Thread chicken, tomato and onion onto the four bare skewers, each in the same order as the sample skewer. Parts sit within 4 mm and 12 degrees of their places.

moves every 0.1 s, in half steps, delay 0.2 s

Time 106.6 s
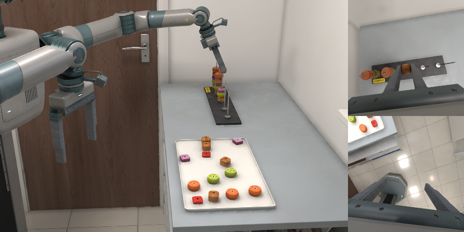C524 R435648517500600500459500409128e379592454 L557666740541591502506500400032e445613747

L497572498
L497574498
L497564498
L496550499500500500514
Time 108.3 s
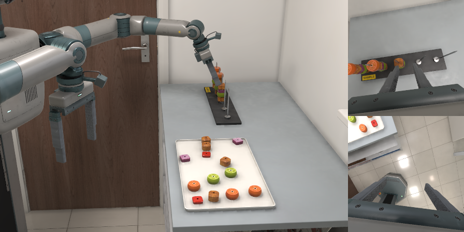C524 R435648517500600500459500409128e379592454 L548677728541591502506500400046e439616751

L466504348
L466504348
L468504345
L469508348
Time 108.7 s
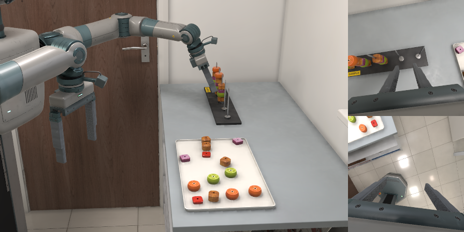C524 R435648517500600500459500409128e379592454 L543678705541591503506500400046e444614748

L470508349
L471508347e576482435
L471508347e580482426
L471508347500500500510e582480420
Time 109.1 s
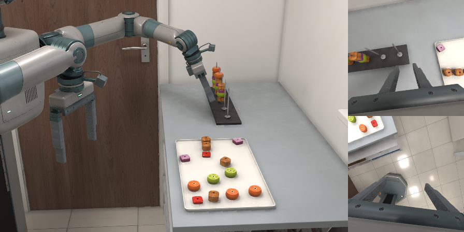C524 R435648517500600500459500409128e379592454 L539679682541591503506500400046e454612740

L470510349e581484414
L470510349e581480402
L470510349
L472510350
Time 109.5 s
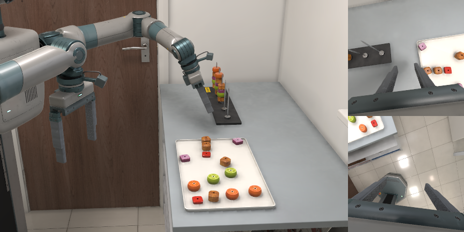C524 R435648517500600500459500409128e380592454 L535681658541591503506500400056e466609727

L473508348
L472510350
L470512349e566498371
L470512349e559496367
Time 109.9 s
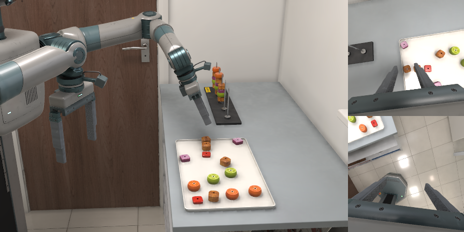C524 R435648517500600500459500409128e379592454 L532683638541591503506501400056e475608715

L469514350e553498362
L469514350e546506358
L469516350e538508355
L469516350e531514355
